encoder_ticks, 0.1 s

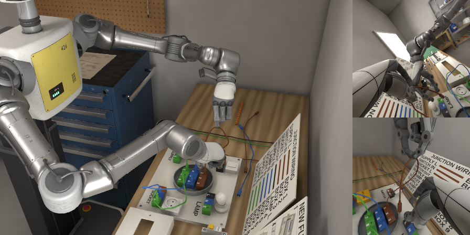R joints 56 39 -56 98 69 -54 31, 674 -24 171, -22 28 -93, 79 61 0, 14, tips 15 29 135, 17 72 136, 6 47 80, -11 43 71. L joints 59 42 -41 95 95 -57 -26, 693 33 291, 7 -33 -94, -20 92 -34, 0, tips 19 -46 123, 20 -58 124, 7 -49 67, -11 -46 60. Torso joints 800. Base. Camera 912 -895 966, -30 77 -56, 94 35 -3
2681,2493,1416,3157,2830,1432,2398,14,15,29,135,17,72,136,6,47,80,-11,43,71,2722,2521,1577,3132,3127,1400,1752,0,19,-46,123,20,-58,124,7,-49,67,-11,-46,60,800,0,0,2048

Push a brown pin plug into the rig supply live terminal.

2681,2495,1417,3157,2830,1433,2398,14,15,29,135,16,72,136,6,47,80,-11,43,71,2726,2510,1571,3131,3114,1407,1761,0,21,-62,115,22,-41,115,7,-48,68,-11,-46,60,801,0,0,2048
